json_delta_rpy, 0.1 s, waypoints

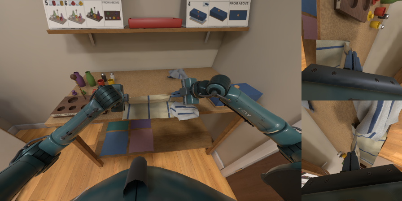R 508 -169 155, 62 46 -63, -71 0 -70, 2. L 519 100 142, 75 2 -66, 66 1 75, 2. Base. Head -6 41. Camera 113 -8 477, 75 -7 -66, -10 -100 0

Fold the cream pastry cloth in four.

{"right": {"position": {"x": -11.2, "y": 0.6, "z": -8.0}, "rotation": {"roll": 0.3, "pitch": -2.5, "yaw": 0.0}, "grip": 0.00}, "left": {"position": {"x": -9.0, "y": 0.1, "z": -6.5}, "rotation": {"roll": 0.0, "pitch": -3.2, "yaw": 0.0}, "grip": 0.00}, "base": {"forward": -0.3, "left": 0.1, "turn_left": 0.0}, "head": {"pan": 0.2, "tilt": 0.0}}
